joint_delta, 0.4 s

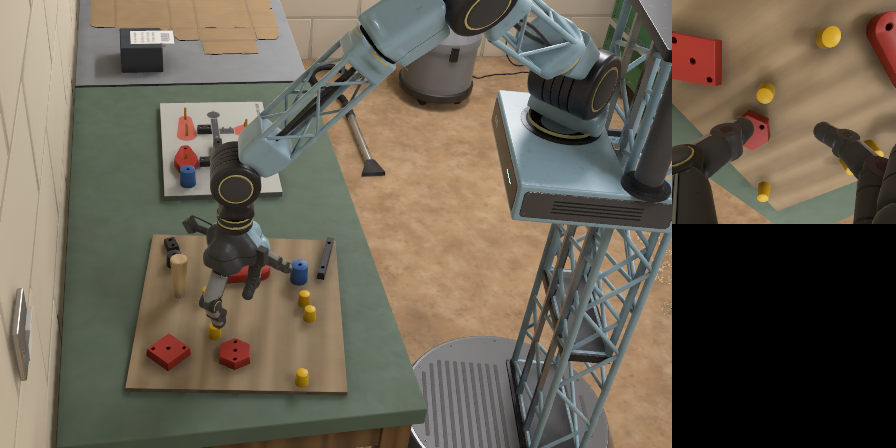R joints -50 51 -26 95 31 42 127, 665 375 945, -1 0 -100, -48 -87 0, 63, tips 0 -44 176, 30 122 160, 0 42 178, -30 125 157. Torso joints 620. Base. Camera 540 1535 2031, -3 -79 -61, -100 -3 9

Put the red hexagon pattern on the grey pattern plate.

R470532514460493496508501t500500500i500504497m500500500r500500500 B500500500
